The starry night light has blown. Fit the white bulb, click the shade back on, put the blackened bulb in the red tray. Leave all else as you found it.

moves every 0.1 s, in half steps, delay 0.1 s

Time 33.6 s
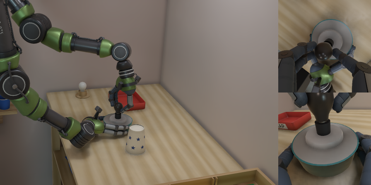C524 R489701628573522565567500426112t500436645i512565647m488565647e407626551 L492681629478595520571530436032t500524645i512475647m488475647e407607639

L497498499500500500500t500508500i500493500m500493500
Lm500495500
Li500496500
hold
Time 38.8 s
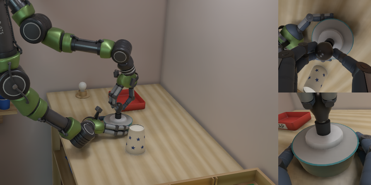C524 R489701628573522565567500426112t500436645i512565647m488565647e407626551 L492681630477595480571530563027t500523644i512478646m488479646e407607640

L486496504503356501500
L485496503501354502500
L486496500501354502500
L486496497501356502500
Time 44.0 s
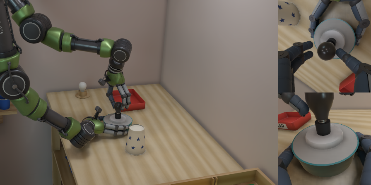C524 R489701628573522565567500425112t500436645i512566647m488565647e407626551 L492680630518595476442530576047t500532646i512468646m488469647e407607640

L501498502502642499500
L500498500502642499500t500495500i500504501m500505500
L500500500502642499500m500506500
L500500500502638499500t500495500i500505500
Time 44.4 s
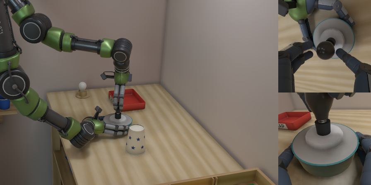C524 R489701628573522565567500425112t500436645i512566647m488565647e407626551 L492680630491595471527531591043t500530646i512470647m488471647e407607640

L500498500502620499500t500495500i500506500m500506500
L500498500501598497500t500495500i500506500m500506500
L498498501499564498500t500498500i500506500m500506500
L498500501500534500500t500501500i500506500m500506500
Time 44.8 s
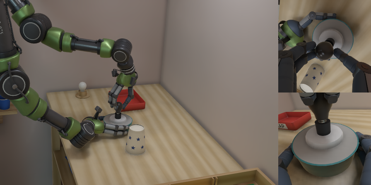C524 R489701628573522565567500425112t500436645i512566647m488565647e407626551 L492680630476595482575530559033t500526646i512475647m488477647e407607640

L497498502500514500500t500498499i500502499m500501499
Lt500487496i500509497m500508497
Lt500477492i500517494m500516494
Lt500472487i500523491m500522491
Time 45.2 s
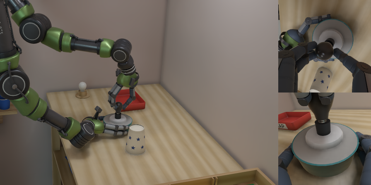C524 R489701628573522565567500425112t500436645i512566647m488565647e407626551 L492680630474595486583530546030t500524645i512477647m488479647e407607640

Lt500474488
L497498502t500474488i500523491
L497498502500490500500
L495496503500474500500
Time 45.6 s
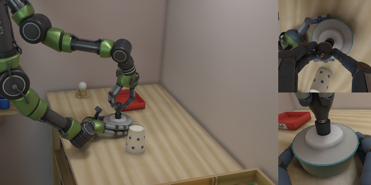C524 R489701628573522565567500425112t500436645i512566647m488565647e407626551 L492681630474595486584530546027t500522645i512477647m488480646e407607640

L493496504500446500500
L492496506500414500500
L492496506500386500500
L489496505500368500500
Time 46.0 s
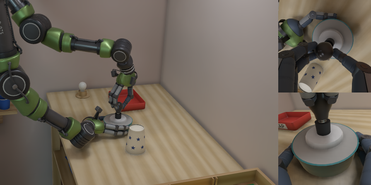C524 R489701628573522565567500426112t500436645i512566647m488565647e407626551 L492681630480595477564530571027t500523645i512478646m488480646e407607640

L488496503501360502500
L487496502501356502500
L486496500501354502500
L484496498501354502500
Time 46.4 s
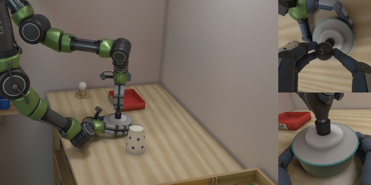C524 R489701628573522565567500426112t500436645i512566647m488565647e407626551 L491680630503595470494530595027t500523645i512478646m488480646e406608640

L485496495499356503500
L487498494499356503500
L488498493499356503500
L489496491499354503500
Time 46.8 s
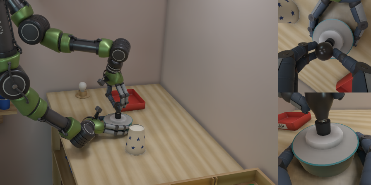C524 R489701628573522565567500425112t500436645i512566647m488565647e407626551 L491680630524595481425531559027t500523644i512478646m488480646e405608640

L491496489498356501500
L492496488498356501500
L494496487498356501500
L498496487498354501500
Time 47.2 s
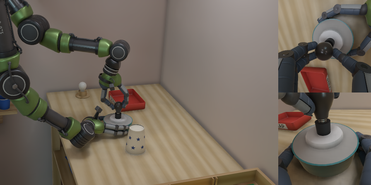C524 R489701628573522565567500426112t500436645i512566647m488565647e407626551 L490680630530595506406531484027t500522644i512478646m488480646e405609640

L499496488498354501500
L502496489498354501500
L503496491497356499500
L506496491497356499500
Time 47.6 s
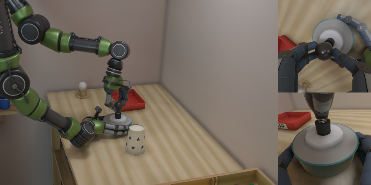C524 R489701628573522565567500426112t500436645i512566647m488565647e407626551 L490680630516595526449531420027t500522644i512478646m488480646e406608639

L507496493499356498500
L507496496499354498500
L508496497499354498500
L507496500499354498500
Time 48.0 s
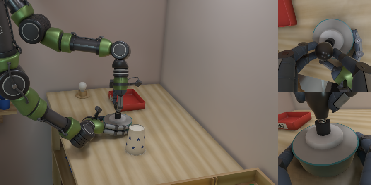C524 R489701628573522565567500426112t500436645i512566647m488565647e407626551 L491680629488595529535531412027t500522644i512478646m488480646e407607639

L508494502499364498500
L507492503501380497500
L504488502501408497500
L501488502501440497500
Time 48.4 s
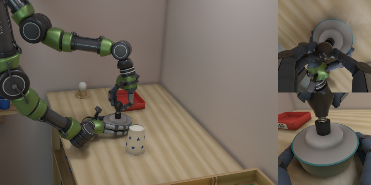C524 R489701628573522565567500426112t500436645i512566647m488565647e407626551 L492679629473595515582531452027t500522644i512478646m488480646e407607639

L500490500499468498500
hold
hold
L497498499
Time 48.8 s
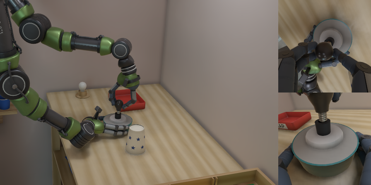C524 R489701628573522565567500425112t500436645i512566647m488565647e407626551 L492678629472595509590530469027t500522644i512478646m488480646e407607640

hold
hold
L495490503502502499500
L492484510502504496500
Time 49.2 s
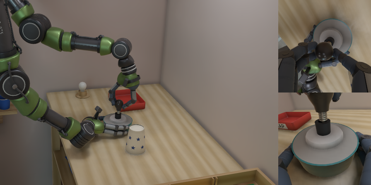C524 R489701628573522565567500425112t500436645i512566647m488565647e407626551 L492678629472595509590530469027t500522644i512478646m488480646e407607640

L485480524505512485500
L474484544507520474500
L461498564511530462500
L451512578517536453500
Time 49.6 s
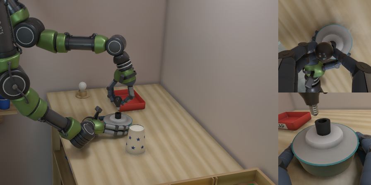C524 R489701628573522565567500426112t500436645i512566647m488565647e407626551 L490675634482597514590522463027t500522644i512478646m488480646e400612641

L445526587522540450500
L445532591527542446500
L445536591530540447500
L447540590532538447500
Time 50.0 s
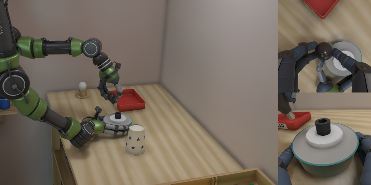C524 R489701628573522565567500425112t500436645i512566647m488565647e407626551 L482680649515595526583502444027t500522644i512478646m488480646e376623645

L449540586533536449500
L451540582536532452500
L456538575535528455500
L460536567534522461500
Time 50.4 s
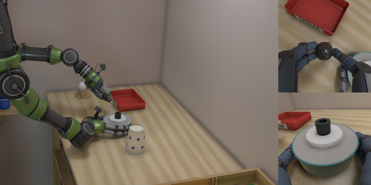C524 R489701628573523565567500425112t500436645i512566647m488565647e407626551 L474687665551578537567492426027t500522644i512478646m488480646e350626646

L466534561532518465500
L470534556531516467500
L470536553532516469500
L471538550532514469500
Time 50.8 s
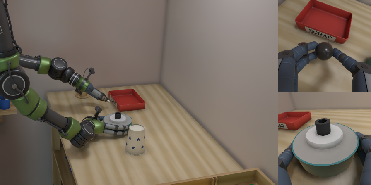C524 R489701628573523565567500425112t500436645i512566647m488565647e407626551 L469692674566561543558493419027t500522644i512478646m488480646e345626645

L473540546531512470500
L479542540527510472500
L484534530520506480500
L492524517513502487500t500476490i500522492m500520492
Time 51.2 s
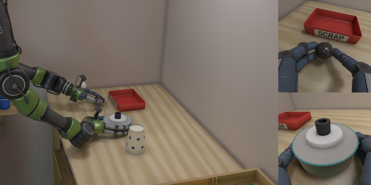C524 R489701628573523565567500425112t500436645i512566647m488565647e407626551 L465699681578542546551498414027t500522644i512478646m488480646e346626645

L497510507t500488496i500511497m500510497
L498504501t500501500i500500501m500500501
Lt500502500i500498500m500498500
Lt500502500i500497500m500497500
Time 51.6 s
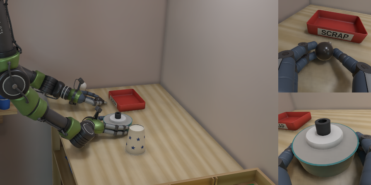C524 R489701628573523565567500425112t500436645i512566647m488565647e407626551 L465701683580537547551500414030t500524645i512477647m488479647e349626646

Lt500503500i500496499m500496499
Lt500507500i500493499m500490499
Li500494500m500492500
hold
